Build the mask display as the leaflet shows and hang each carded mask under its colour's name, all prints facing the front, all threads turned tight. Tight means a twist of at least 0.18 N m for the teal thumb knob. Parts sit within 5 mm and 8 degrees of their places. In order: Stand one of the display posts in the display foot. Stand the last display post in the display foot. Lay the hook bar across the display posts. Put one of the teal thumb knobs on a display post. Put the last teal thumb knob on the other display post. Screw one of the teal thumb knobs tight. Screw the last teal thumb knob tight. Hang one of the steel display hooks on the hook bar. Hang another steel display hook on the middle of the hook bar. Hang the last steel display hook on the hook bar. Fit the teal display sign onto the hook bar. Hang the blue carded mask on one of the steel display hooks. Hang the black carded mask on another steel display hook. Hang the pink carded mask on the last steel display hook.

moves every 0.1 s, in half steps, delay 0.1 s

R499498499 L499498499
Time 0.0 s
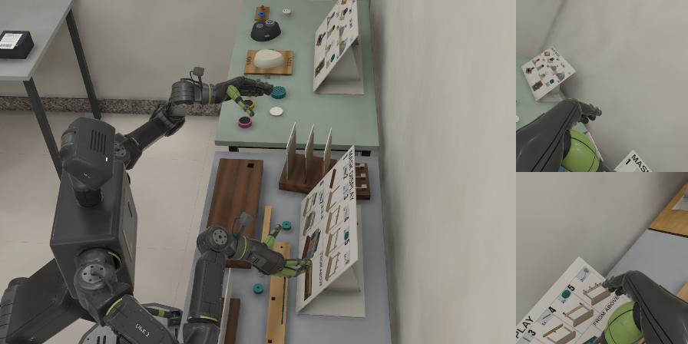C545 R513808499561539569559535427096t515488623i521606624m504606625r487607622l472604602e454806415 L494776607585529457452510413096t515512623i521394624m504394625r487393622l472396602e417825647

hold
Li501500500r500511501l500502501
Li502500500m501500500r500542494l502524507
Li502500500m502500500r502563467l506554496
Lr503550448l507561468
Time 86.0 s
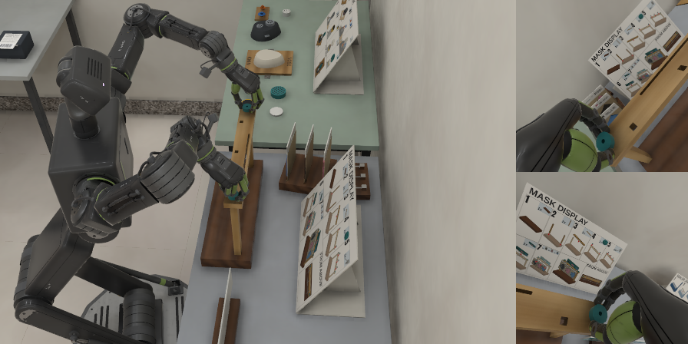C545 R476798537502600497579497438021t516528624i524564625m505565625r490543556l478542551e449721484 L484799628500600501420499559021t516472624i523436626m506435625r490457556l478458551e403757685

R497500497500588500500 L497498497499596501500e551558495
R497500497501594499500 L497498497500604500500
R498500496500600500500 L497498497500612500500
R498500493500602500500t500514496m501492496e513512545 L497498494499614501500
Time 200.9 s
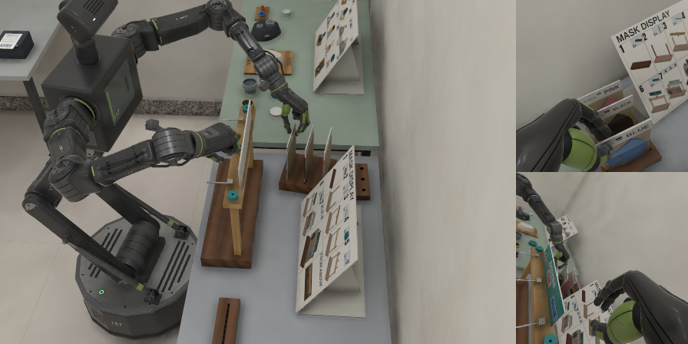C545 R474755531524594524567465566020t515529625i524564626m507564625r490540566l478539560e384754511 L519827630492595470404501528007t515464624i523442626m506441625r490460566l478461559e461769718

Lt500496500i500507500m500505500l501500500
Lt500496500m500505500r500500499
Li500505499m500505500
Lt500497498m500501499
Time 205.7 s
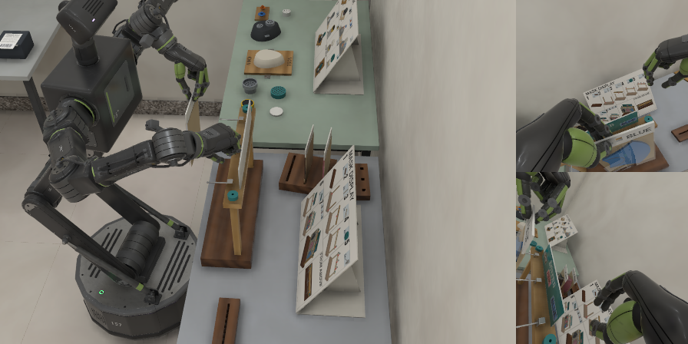C545 R474755531524594524567465566020t515529625i524564626m507564625r490540566l478539560e384754511 L448754573500595470400501504000t515460624i524448626m506446625r490457556l478459551e433714667

L487598464500496500500e525540452
L490600466e531548449
L495602468500498500500e533558449
L497602470500498500500e535570451
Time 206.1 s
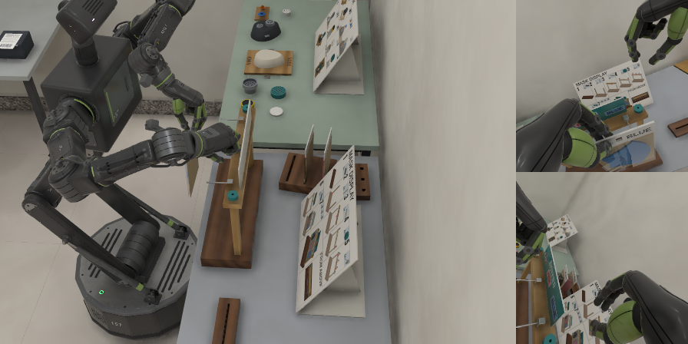C545 R474755530524594524567465566020t515529625i524564626m507564625r490540566l478539560e384754511 L447774566500595470400501503000t515460624i524448626m506446625r490457556l478459551e439724657

Re497496500 L498602473500496500500e539584449
L499598475e534586452
L505586477499498499500i497508497e525580461
L511570483e523578469
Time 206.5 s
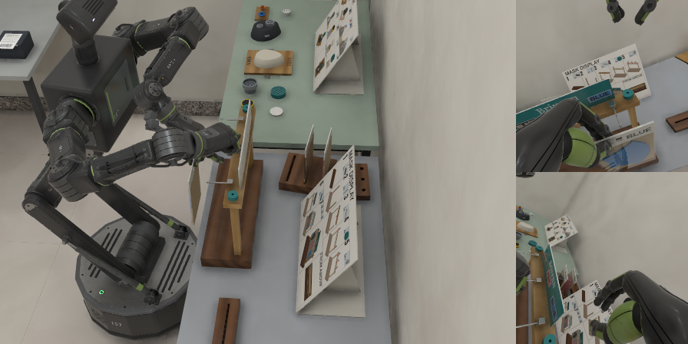C545 R474755530524594524567465566020t515529625i524564626m507564625r490540566l478539560e384753511 L447795559501595470400501501000t515460624i524448626m506446625r490457556l478459551e446742647

L522540491e521562484
L530514497e513534495
L520500502e506514500
hold
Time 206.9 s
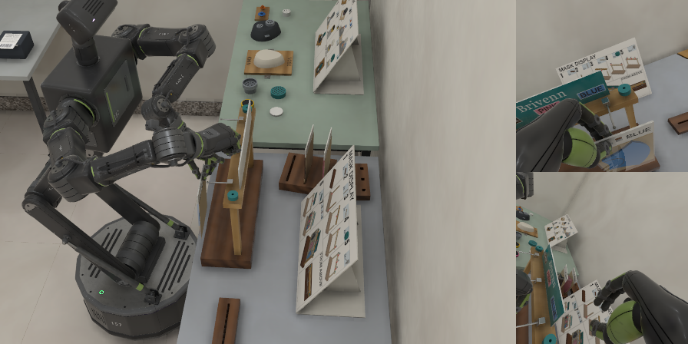C545 R474755530524594524567466566020t515529625i524564626m507564625r490540566l478539560e384753511 L452801557501595470400501500000t515460624i523448626m506446625r490457556l478459551e449750646

hold
L497498503
L500498503
L506494500498498496500
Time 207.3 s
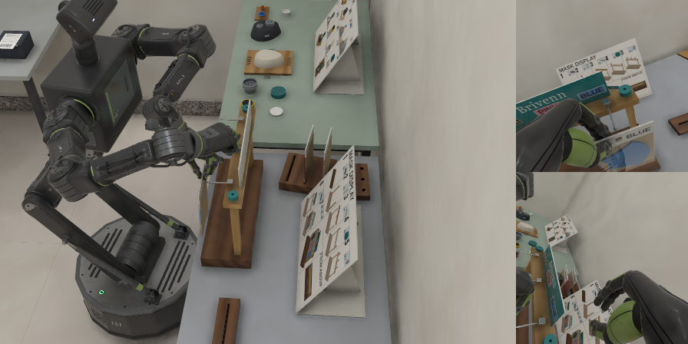C545 R474755530525594524567465566020t515529625i524564626m507564625r490540566l478539560e384753511 L452801557501595470400501500000t515460624i523448626m506446625r490457556l478459551e449750646

L511492500500498492500
L517494499
L521496501
L524500503
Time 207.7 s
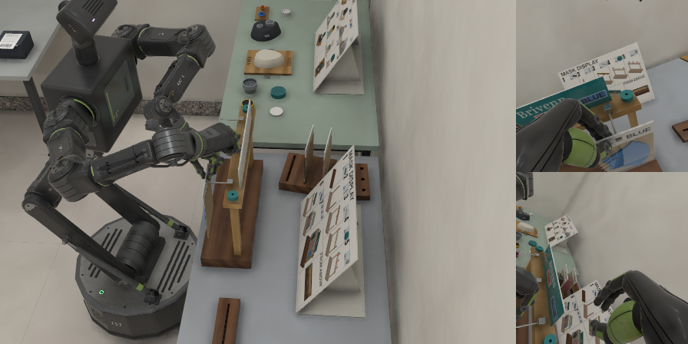C545 R474755530524594524567465566020t515529625i524564626m507564625r490540566l478539560e384753511 L456800556505595470400505499000t515460624i523448626m506446625r490457556l478459551e449750646

L524502503e507516501
L526502502e508524500
L524502500e508524500
L514502502
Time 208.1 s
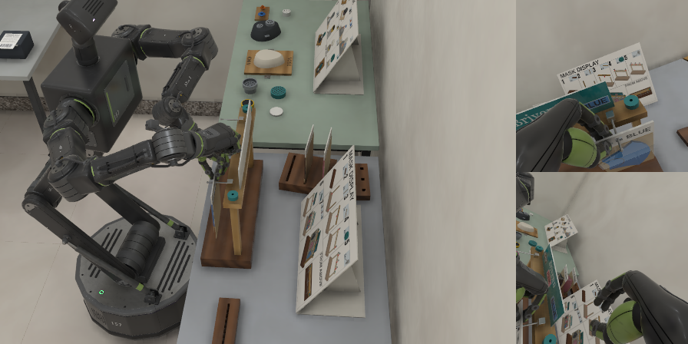C545 R474755530524594524567465566020t515529625i524564626m507564625r490540566l478539560e384753511 L462801556505595470400505499000t515460624i523448626m506446625r490457556l478459551e451754647

hold
hold
hold
hold
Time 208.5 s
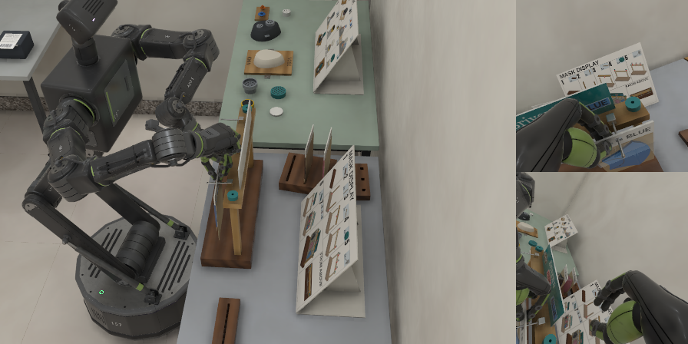C545 R474755530524594524567465566020t515529625i524564626m507564625r490540566l478539560e383753511 L462801556505595469400505499000t515460624i523448626m506446625r490457556l478459551e451754647

hold
L499496504
hold
hold
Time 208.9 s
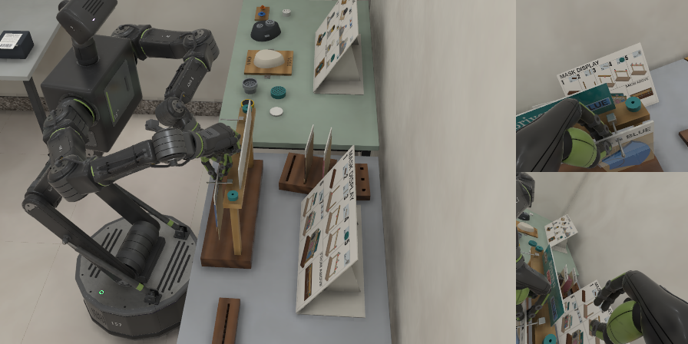C545 R474755530524594524567465566020t515529625i524564626m507564625r490540566l478539560e383753511 L463801556505595469400505499000t515460624i523448626m506446625r490457556l478459551e451754647

hold
Lt501494498i499504499m500503499
Lt501500500i500501500m500501500
Lt500502500i500498500m500498500
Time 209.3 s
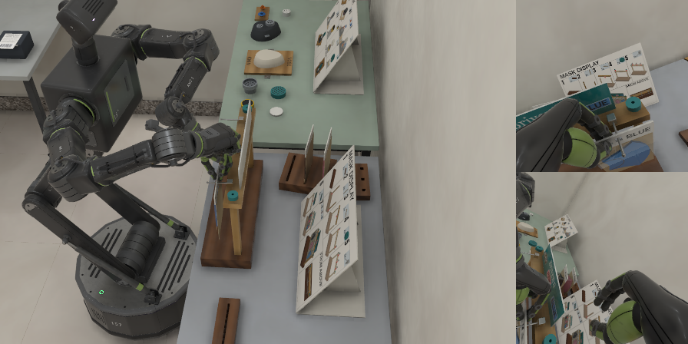C545 R474755530524594524567465566020t515529625i524564626m507564625r490540566l478539560e383753511 L462801556505595469400505499000t515461624i524447626m506446625r490457556l478459551e451754647

Lt500504500i500493501m500495500
Lt500506500i500493499m500492500r500501502l500501501
Li500492499m500495500r500502504l501503503
Lt500503500i500496499r500501503l501502505
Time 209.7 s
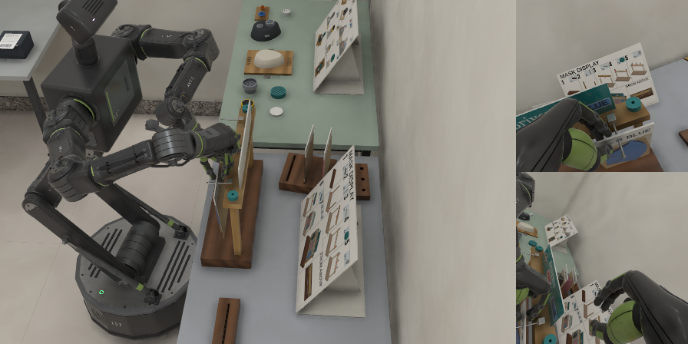C545 R474755530524594524567465566020t515529625i524564626m507564625r490540566l478539560e383753511 L462801556505595469400505499012t515467624i524440626m506439625r490458558l478460552e451754647

Lr500501506
L497486503
L497468503r500501505l500500502
L502448510t500502500i500499500m500498500r500500502
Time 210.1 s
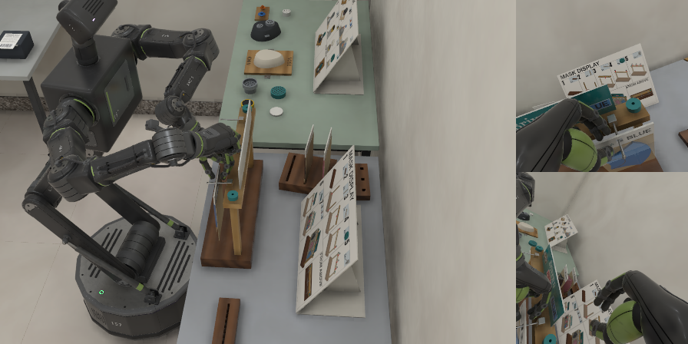C545 R474755530524594524567465566020t515529625i524564626m507564625r490540566l478539560e383753511 L462798556505595469400505499014t515468624i524438626m506439625r490460564l479461556e451753647

L511430521497502497500r500500502l500500502
L520418535497502494500i500499500
L526414549495502493500l501500502e509460549
L535418560493504493500e511454565
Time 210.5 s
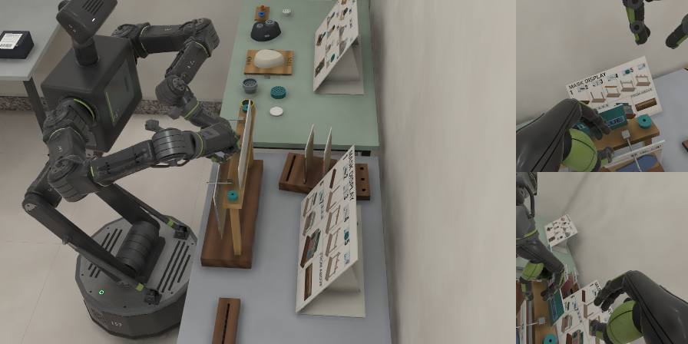C545 R474755530524594524567465566020t515529625i524564626m507564625r490540566l478539560e383753511 L468779564508594466400509501017t515470624i524437626m506437625r490460566l479461559e453746655

L542426569493504493500e513462577
L550444576494504492500e520482584
L558466581493506490500e526502592
L565494582493508493500e528518594
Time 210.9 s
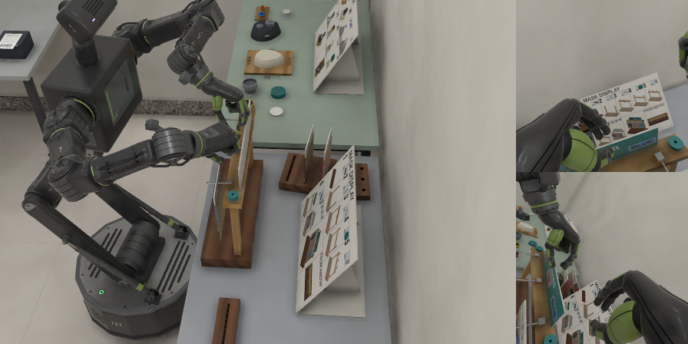C545 R474755530525594524567465566020t515529625i524564626m507564625r490540566l478539560e384753511 L478769578513591462401515504017t515469624i524437626m506437625r490460566l479461559e457741674

L568520579494508495500e525532591
L567536575497506494500
L564548570498506496500
L562556563499506499500
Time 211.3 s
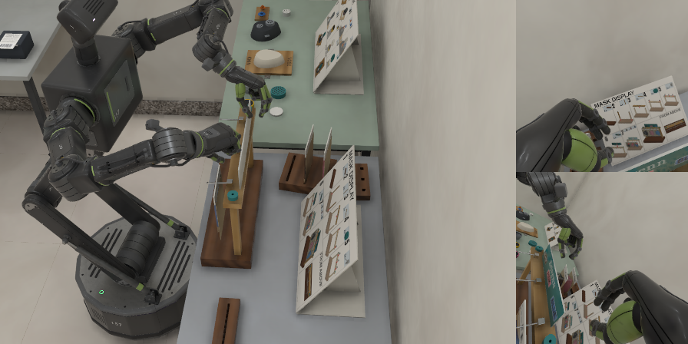C545 R474755531524594524567465566020t515529625i524564626m507564625r490540566l478539560e384753511 L494776593514590458402519508017t515469624i524437626m506437625r490460566l479461559e462749693

L562564560501506501500
L562568557503506503500e505544551
L560568556503506503500e502542545
L562568554504508504500e500540538
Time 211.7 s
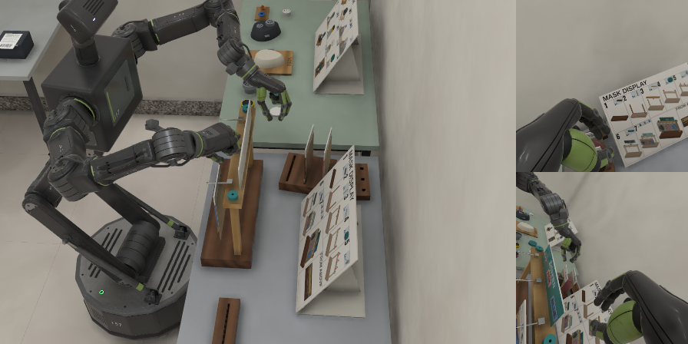C545 R474755530524594524567465566020t515529625i524564626m507564625r490540566l478539560e383753511 L507791605510591459402517513017t515469624i524437626m506437625r490460566l479461559e463759705

L562570554506508505500
L562568554506506508500
L562568554507506510500
L562564554507508510500
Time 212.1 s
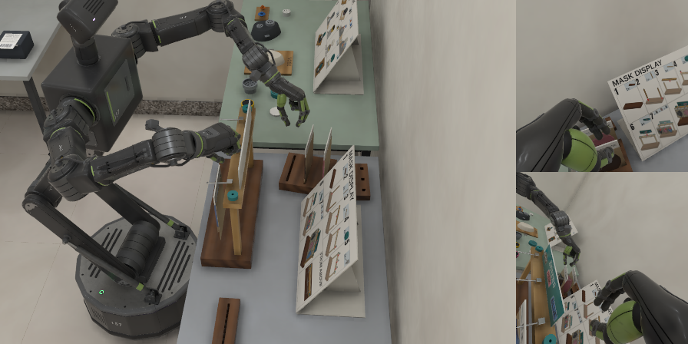C545 R474755530524594524567465566020t515529625i524564626m507564625r490540566l478539560e383753511 L521807616502593463402510520017t515469624i524437626m506437625r490460566l479461559e463767710

L559560554509510511500
L549548548507508510500
L532532536506506505500
L519518523504504504500
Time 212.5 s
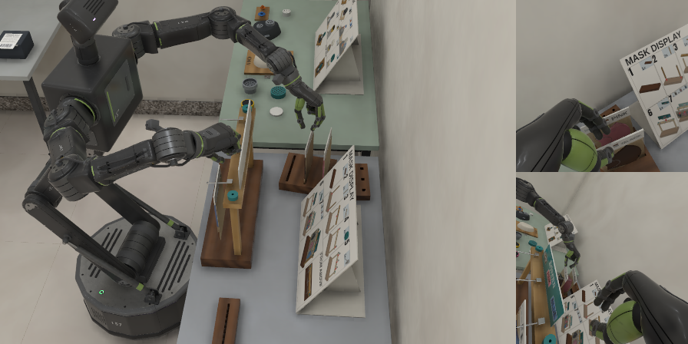C545 R474755531524594524567466566020t515529625i524564626m507564625r490540566l478539560e383753511 L533819626493595469404501527017t515469624i524437626m506437625r490460566l479461559e464773709

L508506512
hold
hold
L499512499e501500493
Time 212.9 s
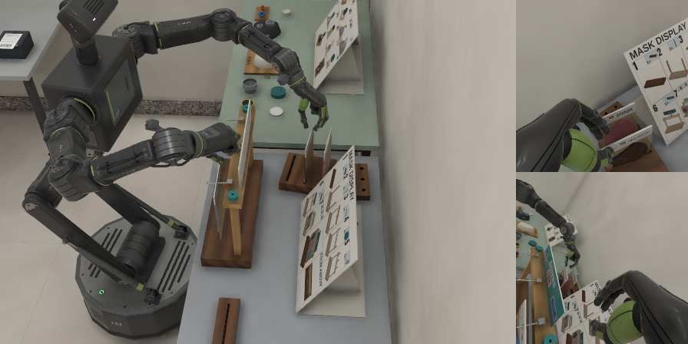C545 R474755530525594524567465566020t515529625i524564626m507564625r490540566l478539560e383753511 L533819627492595470404500527017t515469624i524437626m506437625r490460566l479461559e464774708

L500526497499500499500
L499532499
L499528501
L499518501
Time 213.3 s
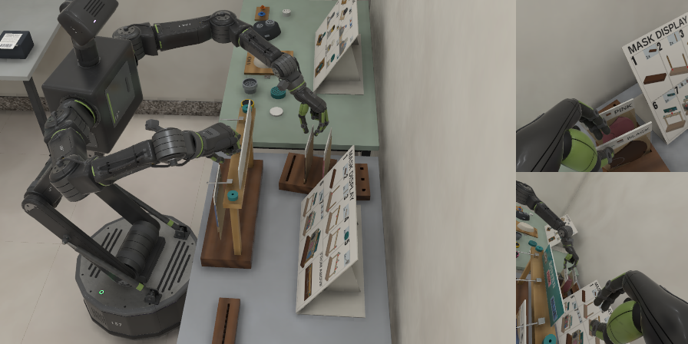C545 R474755531524594524567465566020t515529625i524564626m507564625r490540566l478539560e384754511 L534826626492595469404501527017t515469624i524437626m506437625r490460566l479461559e464776708

L499504501
hold
Li500501500
Lt500496499i500503499m500502499r500500499
Lt500498500i500502500m500502500r500501500
L499500501t500497499i500502499m500502499r500500499
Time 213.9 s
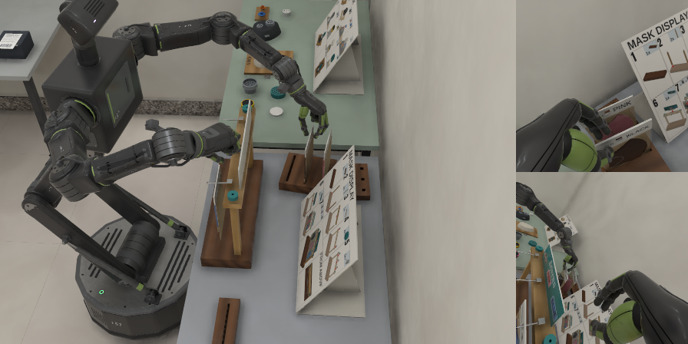C545 R474755530524594524567465566020t515529625i524564626m507564625r490540566l478539560e384754511 L534827626492595469404501527013t515467624i524439625m506439625r490460566l479461559e464776708

Lt501494498i499504499m500503499r500500498l500499498
Lt500499500i500501500m500501500r500499500l500499500
Lt500497500i500502500m500502500r500500499l500500499
Lt499501502i501502501m500503501r500500501l500501501
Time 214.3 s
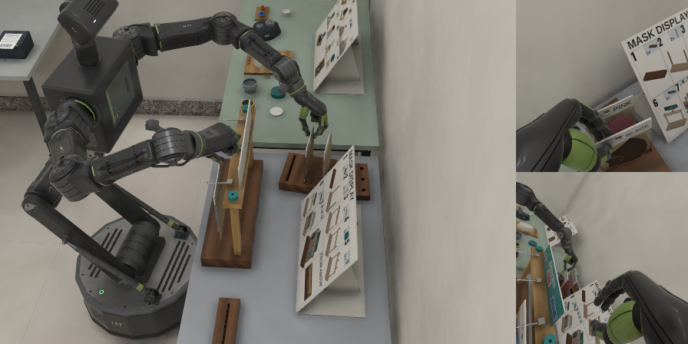C545 R474755530524594524567465566020t515529625i524564626m507564625r490540566l478539560e384754511 L534827626492595469404501527008t516464623i523442625m506441625r490460565l479461558e464777707

Lt499499501i500503500
Lt500498501i500504501m500504501l500500501
Lt500496500i500505500m500505500
Lt500495500i500505500m500505500
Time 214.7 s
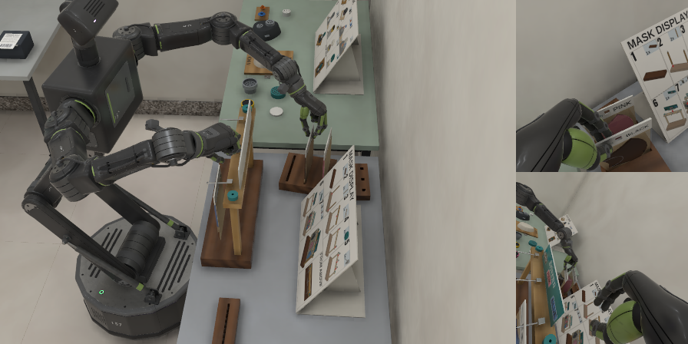C545 R474755530524594524567465566020t515529625i524564626m507564625r490540566l478539560e384754511 L534827626492595469404501527002t515462624i524445626m506445626r490460566l479461559e464777707

L497496503t500497500i500504499m500504500
L497484503t500495498i499503499m500501499
L497472503t501490496i499504498m500503497r500500498l500500498
L499462501t501487495i498506498m500505497r500500497l501500497
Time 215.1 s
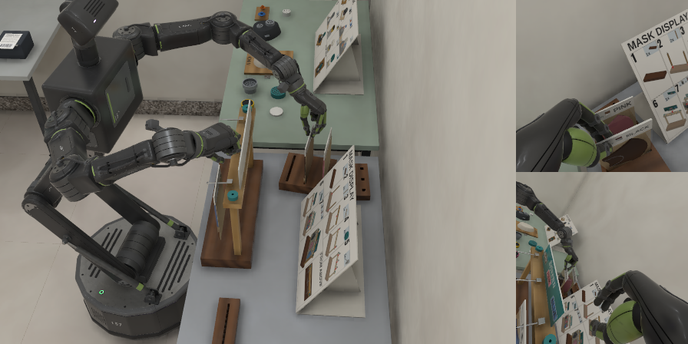C545 R474755531524594524567465566020t515529625i524564626m507564625r490540566l478539560e384754511 L534823626492595469404501527000t515461624i524447626m506447625r490460565l478461558e464776708

L499456501m500505497
L497460503i498507497r500500497l501499497
L497468503r500500497
L499480501m499505498l500500498
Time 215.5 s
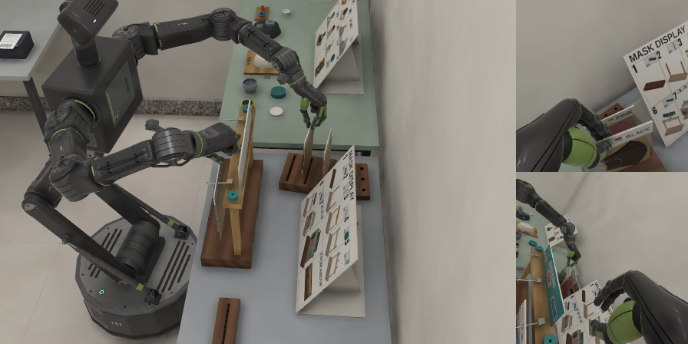C545 R474755530524594524567465566020t515529625i524564626m507564625r490540566l478539560e384754511 L533816626492595469404501527000t515461624i523448625m507447625r490460561l479460555e464772708

L499492501t502488496i499506498r500500497l500500498
hold
Lr500499497l500499498
L496496504
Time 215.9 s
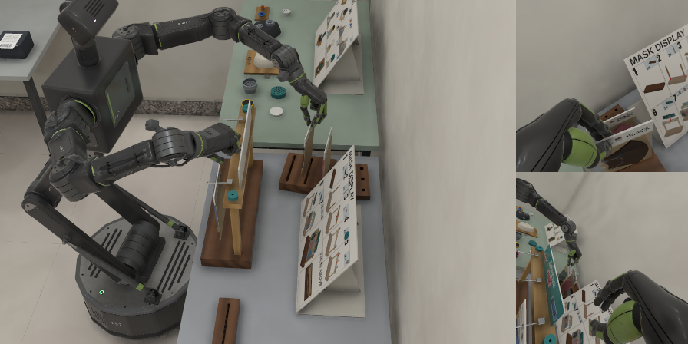C545 R474755530524594524567465566020t515529625i524564626m507564625r490540566l478539560e384754511 L533816626492595469404501527000t515461624i524448626m506447625r491459558l479460553e464772708

L488490516
L479480532500498500500m500506497r499499499l500499499
L464468551499496499500
L452460564499496499500
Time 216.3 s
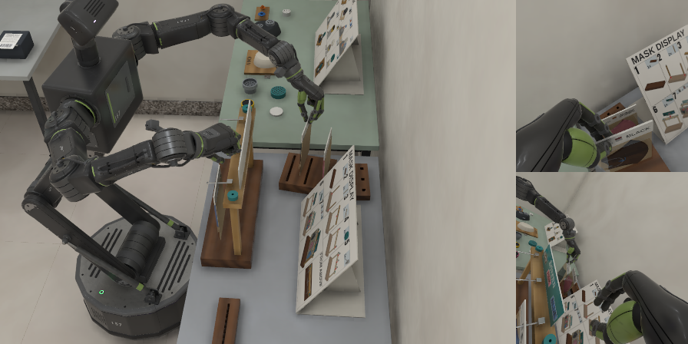C545 R474755530524594524567465566020t515529625i524564626m507564625r490540566l478539560e384754511 L528811634494595469403502525000t515461624i524448626m507447625r490458557l478458551e462770716

L443456573500494500500r500499499
L438454573500494500500
L433452569500496500500e452484575
L430452566500496500500e449484570
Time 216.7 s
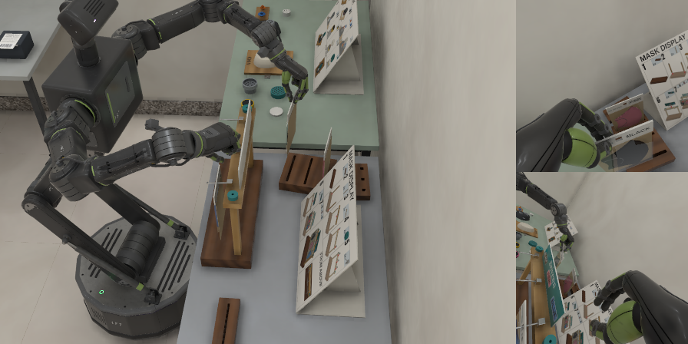C545 R474755531524594524567465566020t515529625i524564626m507564625r490540566l478539560e384754511 L517802648496595469402503521000t515461624i524448626m507447625r490458556l478458551e452767733

L426452559500494500500e447484563
L420452554500494500500
L415454544499494501500
L411454535499494501500
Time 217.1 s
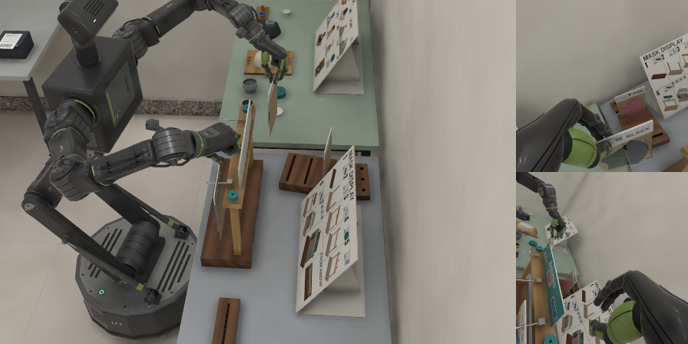C545 R474755531524594524567465566020t515529625i524564626m507564625r490540566l478539560e384754511 L498791661499595468401504516000t515461624i524448626m507447625r490458556l478458551e441765746

L405460521501494501500
L402466502501496501500
L403476478500496500500
L406488460500494500500
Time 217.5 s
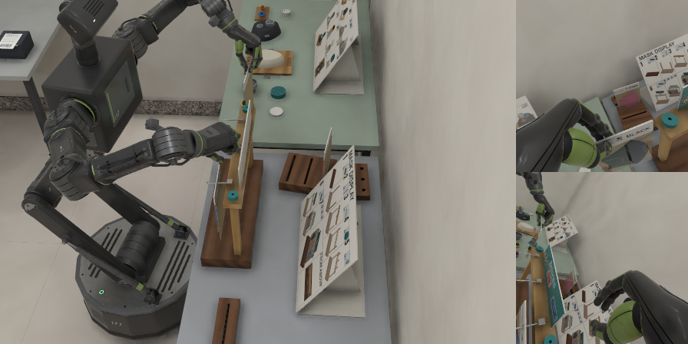C545 R474755531524594524567466566020t515529625i524564626m507564625r490540566l478539560e384754511 L480786661501595468401505512000t515461624i524448626m507447625r490458556l478458551e434764751

L413502441500494503500e529464469
L425514428499494501500e545456449
L438526420500496500500
L446534417500496500500
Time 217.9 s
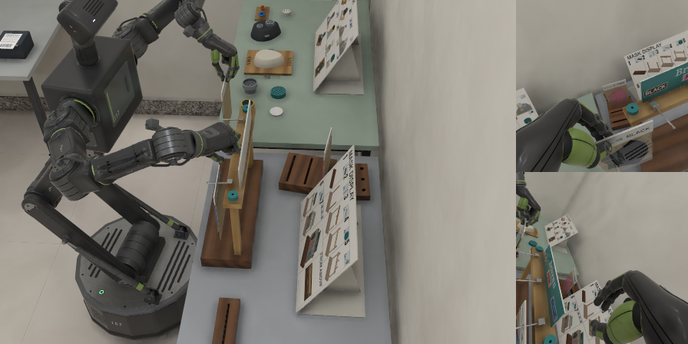C545 R474755531524594524567466566020t515529625i524564626m507564625r490540566l478539560e384754511 L464789647503595468400506507000t515461624i524448626m507447625r490458556l478458551e443756741

L454540417
L463542419500498500500e558476393
L476538429500498500500e546484403
L491528445
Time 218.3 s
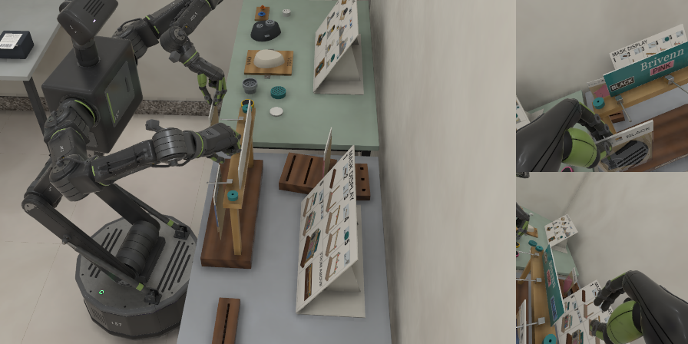C545 R474755530524594524567465566020t515529625i524564626m507564625r490540566l478539560e384754511 L456799628503595468400505505000t515461624i524448626m507447625r490458556l478458551e456751719

L510516471499498501500
L524504489
L518498501
hold
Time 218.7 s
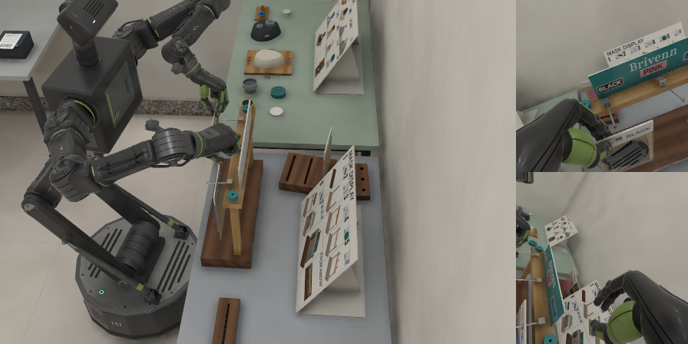C545 R474755531524594524567465566020t515529625i524564626m507564625r490540566l478539560e384754511 L459800625503595468400505504000t515461624i524448626m507447625r490458556l478458551e458752714

hold
hold
hold
hold
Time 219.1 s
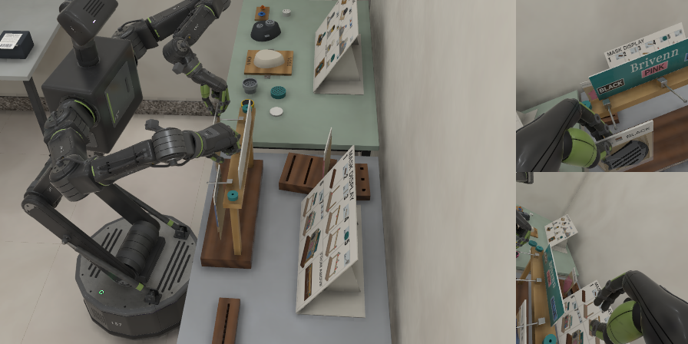C545 R474755530524594524567465566020t515529625i524564626m507564625r490540566l478539560e384754511 L459800625503595468400505504000t515461624i524448626m507447625r490458556l478458551e458752715

L507498501500498497500
L514496499t503488496m499506497r500499500
L518498498499498499500
L521498501
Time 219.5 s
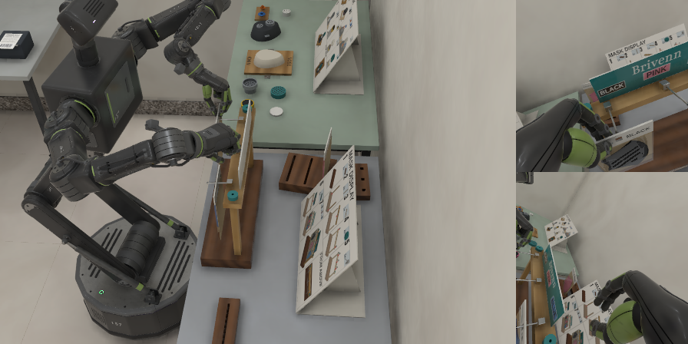C545 R474755530524594524567465566020t515529625i524564626m507564625r490540566l478539560e384754511 L462800624505594467400506503000t516461624i524447626m507447625r490457556l478458551e458753714

L524500500
L524500500
L524502500
L524502500
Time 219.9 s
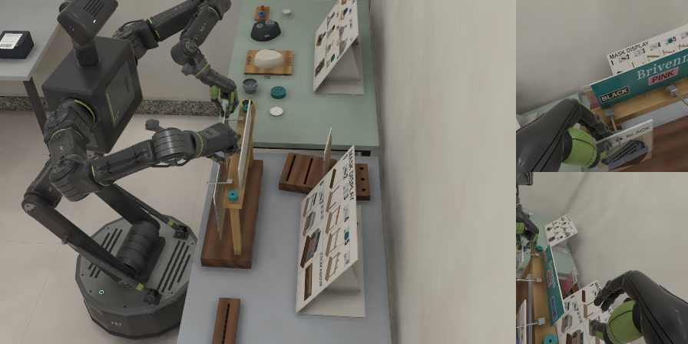C545 R474755531524594524567465566020t515529625i524564626m507564625r490540566l478539560e384754511 L468801624504594467400506503000t516461624i524447626m506447625r490457556l478458551e459755715

L516502501
hold
hold
hold
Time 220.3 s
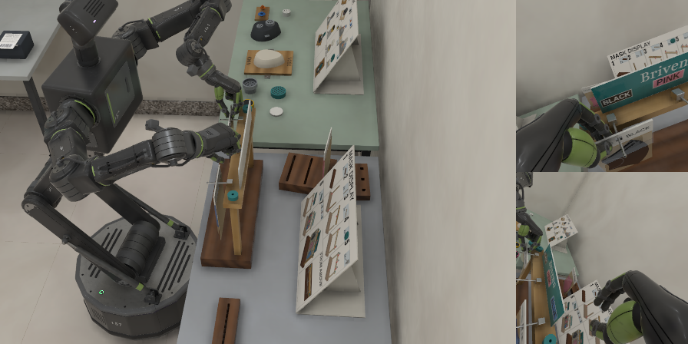C545 R474755530524594524567465566020t515529625i524564626m507564625r490540566l478539560e384754511 L470801623505594467400506503000t516461624i524447626m506447625r490457556l478458551e459755716

hold
Lt502491497i498505498m499504498
Lt501497499i499502499m500501499
Lt500501500i500499500m500499500
Lt500503500i500497500m500497500
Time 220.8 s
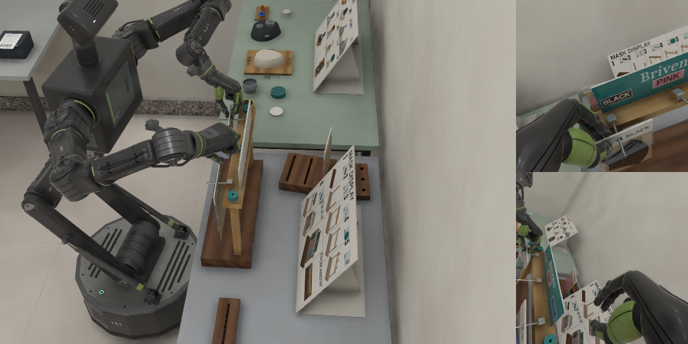C545 R474755530524594524567465566020t515529625i524564626m507564625r490540566l478539560e384754511 L470801623505594467400506503000t516461624i524447626m506446625r490457556l478458551e459755716

Lt500505500i500495500m500495500
Lt500507500i500491500m500493500r500502503l500501501
Lt500504500i500494500m500495500r500501503l500502505
Lr500502506l500501504
